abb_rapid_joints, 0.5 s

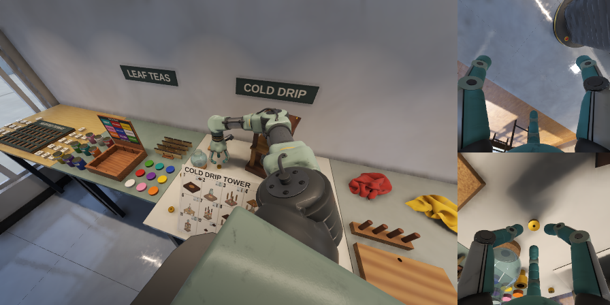R joints 58 68 -76 74 108 -85 -101, 447 -548 68, -1 0 -100, -66 75 1, 42, tips 0 -29 146, 25 14 147, -25 15 147. L joints 110 26 67 127 32 109 79, 95 538 373, 0 0 -100, 0 -100 0, 142, tips 0 82 147, 71 -41 147, -71 -41 147. Torso joints 415. Base. Head -57 43. Camera 70 -70 695, 40 -61 -69, -84 -55 0
T_ROB_R: MoveAbsJ [57.6,68.1,-75.9,74.3,107.7,-84.9,-101.0], vmax, fine, tool0;
T_ROB_R: g_MoveTo 41.8;
T_ROB_R: Set_thumb [0.0,-28.8,146.3];
T_ROB_R: Set_index [25.2,14.0,146.7];
T_ROB_R: Set_middle [-24.9,14.7,146.7];
T_ROB_L: MoveAbsJ [110.3,25.7,67.3,126.6,32.5,108.9,79.1], vmax, fine, tool0;
T_ROB_L: g_MoveTo 142.1;
T_ROB_L: Set_thumb [0.0,82.0,146.6];
T_ROB_L: Set_index [71.1,-41.1,146.5];
T_ROB_L: Set_middle [-71.1,-41.0,146.5];
Set_torso [415.2];
Set_base [0.0,0.0,0.0];
Set_head [-56.8,43.2];

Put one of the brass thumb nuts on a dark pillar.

T_ROB_R: MoveAbsJ [57.5,66.8,-78.5,73.0,106.5,-81.4,-102.7], vmax, fine, tool0;
T_ROB_R: g_MoveTo 41.9;
T_ROB_R: Set_thumb [0.0,-29.1,146.4];
T_ROB_R: Set_index [25.6,14.1,146.8];
T_ROB_R: Set_middle [-25.2,14.8,146.8];
T_ROB_L: MoveAbsJ [110.4,25.7,67.2,126.5,32.3,108.9,79.2], vmax, fine, tool0;
Set_base [0.1,0.0,0.0];
